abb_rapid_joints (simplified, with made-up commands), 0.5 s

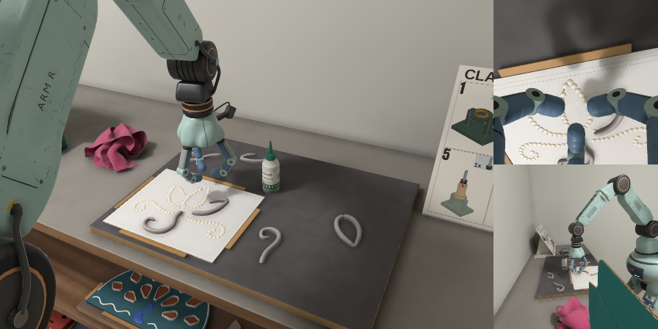R joints 4 31 98 1 42 142, 495 -33 63, -1 0 -100, -83 -56 1, 25, tips 0 -20 132, 18 10 132, -17 10 133. Torso joints 244. Base. Camera -212 -310 575, 81 21 -54, 23 -97 -4
MoveAbsJ [3.6,31.4,97.6,0.8,42.4,142.0], v10, fine, tool0;
g_MoveTo 24.7;
Set_thumb [0.0,-20.2,132.4];
Set_index [17.8,10.4,132.4];
Set_middle [-17.2,10.4,132.8];
Set_torso [243.8];
Set_base [0.0,0.0,0.0];

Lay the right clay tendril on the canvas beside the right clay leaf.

MoveAbsJ [-0.5,44.7,71.0,-0.2,55.3,134.1], v300, fine, tool0;
g_MoveTo 24.2;
Set_thumb [0.0,-20.6,132.4];
Set_index [17.9,10.5,132.4];
Set_middle [-17.2,10.3,132.7];
Set_base [-0.1,-0.1,0.0];
